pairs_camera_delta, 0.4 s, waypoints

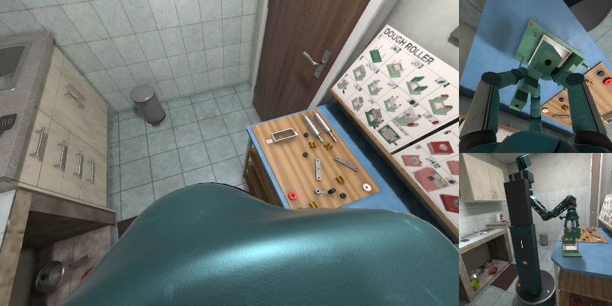R 495 370 475, 0 47 88, -46 -79 42, 24, tips 0 -25 152, 15 9 150, -15 9 150. Base. Camera 781, 0 -47 -88

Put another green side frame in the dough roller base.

position x=+3 y=+30 z=-1 rotation rx=-0.4 ry=-0.3 rz=-1.3 grip=-15 thumb thumb_x=+0 thumb_y=+13 thumb_z=-5 index index_x=-8 index_y=-4 index_z=-4 middle middle_x=+8 middle_y=-5 middle_z=-4
